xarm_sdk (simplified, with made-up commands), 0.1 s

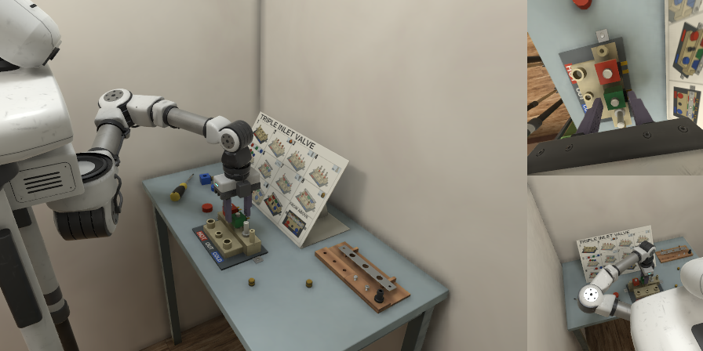R 592 10 78, 0 1 -100, 100 0 0, 45. Base. Camera 208 -750 646, 46 75 -47, 86 -51 1
arm.set_servo_cartesian([591.7, 10.2, 77.8, 179.8, -0.3, 90.0])
arm.set_gripper_position(347)
base.move(0.0, 0.0, 0.0)

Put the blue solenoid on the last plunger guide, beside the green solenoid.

arm.set_servo_cartesian([592.0, 11.2, 83.8, 179.8, -0.4, 90.0])
base.move(-0.1, 0.2, 0.0)
